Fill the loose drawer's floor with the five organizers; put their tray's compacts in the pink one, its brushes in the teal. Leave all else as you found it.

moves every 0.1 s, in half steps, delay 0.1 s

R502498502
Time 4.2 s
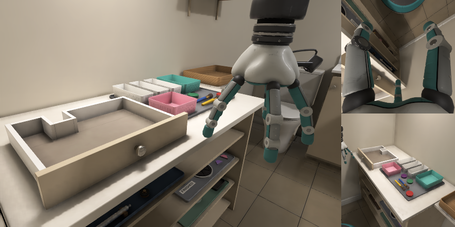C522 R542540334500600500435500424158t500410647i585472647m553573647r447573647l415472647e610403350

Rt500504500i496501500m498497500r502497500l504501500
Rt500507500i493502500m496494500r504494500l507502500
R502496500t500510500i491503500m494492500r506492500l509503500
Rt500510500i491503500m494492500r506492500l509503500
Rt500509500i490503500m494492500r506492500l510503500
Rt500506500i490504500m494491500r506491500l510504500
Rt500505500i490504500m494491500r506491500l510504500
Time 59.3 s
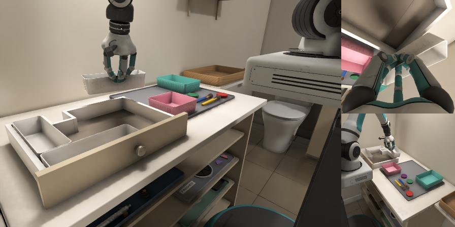C522 R457537415486597519442476578012t500490646i509498648m508513647r492513647l490497647e548415399

R482512440498470501500
R489514463498482501500i496505497
R496512484t500503498l503503497
R500508496
hold
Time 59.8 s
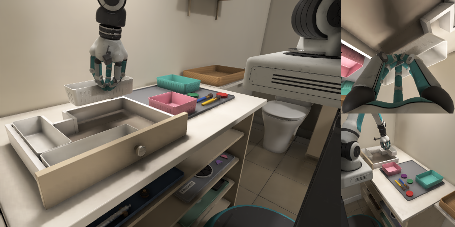C522 R453541404483597516427477565011t500490645i509498648m508513647r492513647l490497647e545417395

Rt500502499
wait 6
Rl503504498
hold
hold
hold
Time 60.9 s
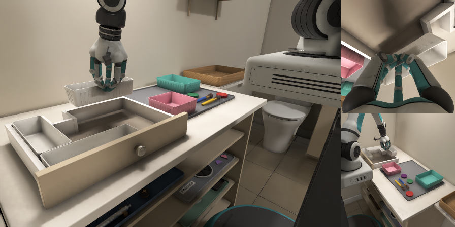C522 R453541404483597515427477565012t500489645i509498648m508513647r492513647l490497646e545417395

hold
hold
hold
hold
hold
hold
hold
Rt500502498
hold
hold
hold
Rl504503498
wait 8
R503508501501496502500
R503522501499494503500
R503538501
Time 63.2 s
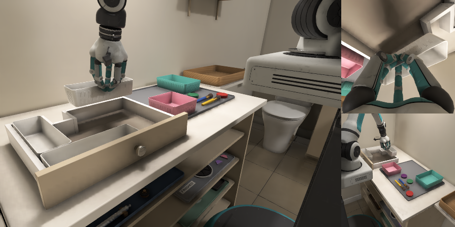C522 R453541404482597515427476564012t500489645i509498648m508513647r492513647l490497647e544417395

R502546499
R502548499
R502544499
R503534501
R504526500
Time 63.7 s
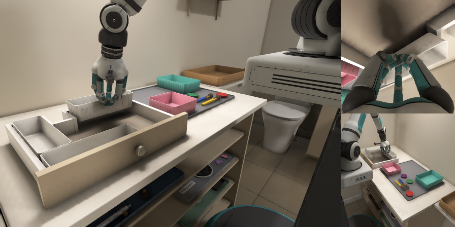C522 R453555404481597515426476563012t500489645i509498648m508513647r492513647l490497647e539423395

R504520500
R503516501
R502506499
hold
hold
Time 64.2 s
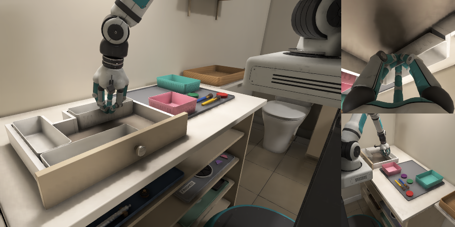C522 R453560404481597515426476563012t500489645i509498648m508513647r492513647l490497647e536426395

R503498501
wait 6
Rt500501499i497504497l503503498
Rt500496500i503502499m500498498r500498498l497501499
Rt500490501i511500500m503501499r498502499l491499500
Rt500488501i514499500m504503500r496503500l489498501
Rt500492501i513498500m504503500r496503500l489498501
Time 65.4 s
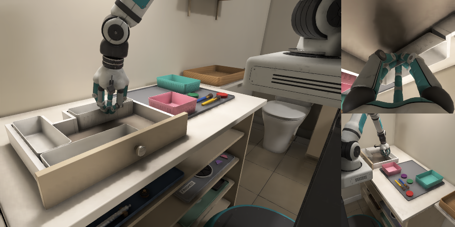C522 R453560404481597515426476563016t500485645i511497647m509514647r491514646l488497646e536426395

Ri508497500m503502500l493498501
Ri502498500m501501500r499501500l498499500
Rt500501500i498499500l501499500
hold
hold
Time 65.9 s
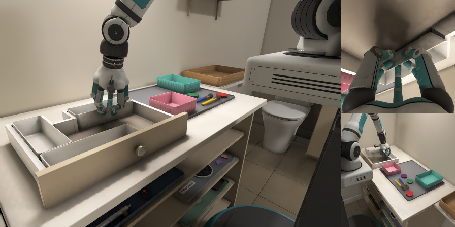C522 R453560404481597515426476563026t500478646i522495647m512517647r488516646l479494647e536426395

Rt500501500l501500500
Ri499499500
Ri499499500
R503492501t500496500i504498500m503504500r498504500l496498500
R503480501t500496501i503498500
R505460502499500498500m502503500
R510436509i501499500
R523434525495500493500
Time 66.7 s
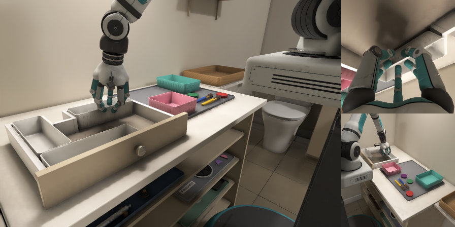C522 R453556404482597514426477563033t500475647i523493647m515520647r486520646l476492647e538424395

R548456552488500486500
R564480571483500479500
R572492578482502477500
R574496580482502477500
R574498580482502477500
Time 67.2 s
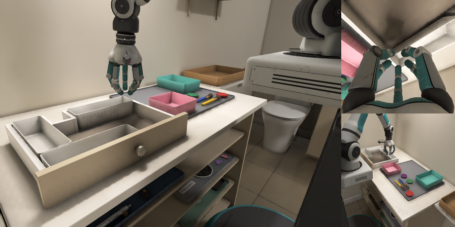C522 R464547416493600505424492565034t500475647i524492647m515520647r486520646l476492647e546417404

R574500580482502477500
R574500580482502477500
R570502575483502479500
R563512569486500482500
R550520553490500487500
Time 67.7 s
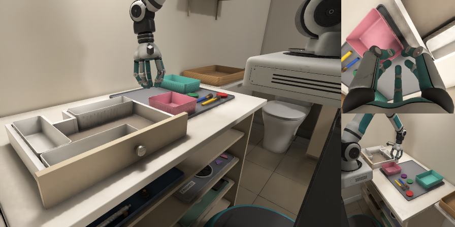C522 R487547439516598485427522565034t500475647i524492647m515520647r486520646l476492647e548419418

R530522531494500492500
R516518513
R508508503
hold
hold
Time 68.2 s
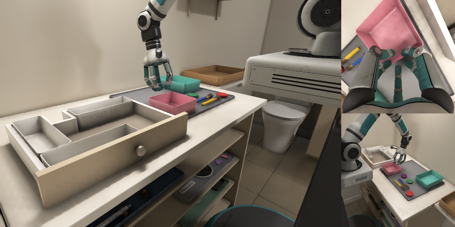C522 R494552447522595480429530563034t500475647i524492647m515520647r486520646l476492647e547422425

R500508500
R500520500503502501500
R500528500
R503530501t500503500i498501500m499498500r500499500l502501500
R503526501t500506500i495502500m497496500r502496500l505502500
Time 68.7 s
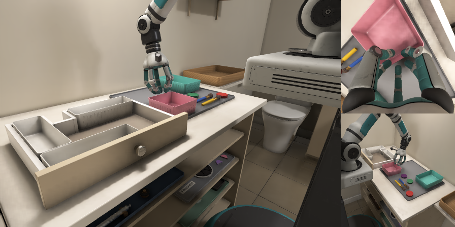C522 R494555447522596481429529564034t500475647i524492647m515520647r486520646l476492647e545424425

R503520501m497496500
Rt500506500i495501500m497496500r503496500l505502500
R502502499t500506500i495501500m497495500r503496500l505502500
Rt500506500i495501500m497495500r503496500l505502500
Rt500506500i495502500m496495500r503496500l506502500
